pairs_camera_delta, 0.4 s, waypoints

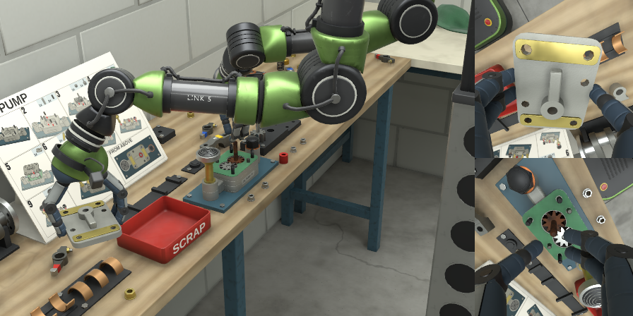R -11 -60 1513, 3 88 47, 48 40 -78, 24, tips 0 -21 146, 12 19 146, -12 20 146. L -253 107 1127, 3 89 46, -89 23 -39, 79, tips 0 48 145, 12 -48 147, -12 -47 147. Base. Camera 1578, -3 -88 -47

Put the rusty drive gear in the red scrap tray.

R: position x=+1 y=+29 z=+16 grip=-7 thumb thumb_x=+0 thumb_y=+4 thumb_z=-1 index index_x=+0 index_y=-2 index_z=+0 middle middle_x=+0 middle_y=-2 middle_z=+0 | L: position x=+0 y=-1 z=+0 grip=-16 thumb thumb_x=+0 thumb_y=-14 thumb_z=-1 index index_x=+0 index_y=+11 index_z=+0 middle middle_x=+0 middle_y=+13 middle_z=+0 | base forward=+0 left=+0 turn_left=+0.0
